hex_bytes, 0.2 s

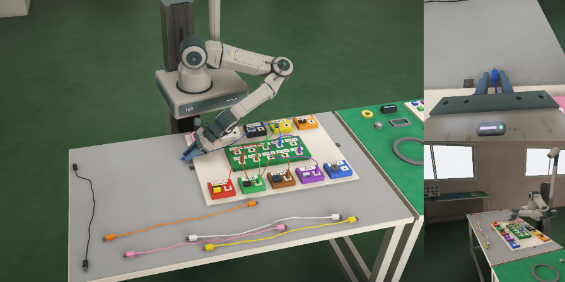R -106 1223 1457, -72 67 -20, -27 0 96, 25. Base. Camera 1241, 0 62 79, 100 0 0

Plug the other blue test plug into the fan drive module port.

7FD801803800800800FFF800800800
